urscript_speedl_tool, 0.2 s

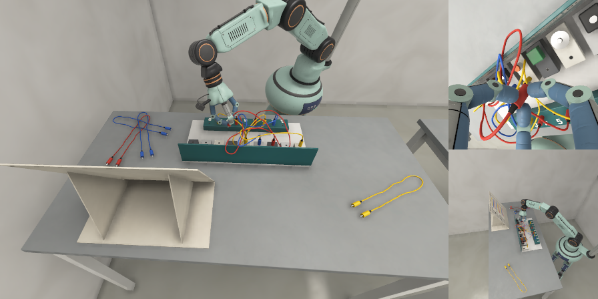R 10 515 598, 33 91 -24, -26 33 91, 13, tips 0 -15 132, 13 7 141, -12 8 132. Base. Camera 688, -2 74 67, 100 2 0

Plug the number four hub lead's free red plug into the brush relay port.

speedl(in_tool([0.092, 0.138, 0.083, -0.04, -0.13, 0.94]), a=5)
rq_move(254)
set_thumb([0.000, 0.000, 0.000])
set_index([0.000, 0.000, 0.000])
set_middle([0.000, 0.000, 0.000])
set_base([0.000, 0.000, 0.00])
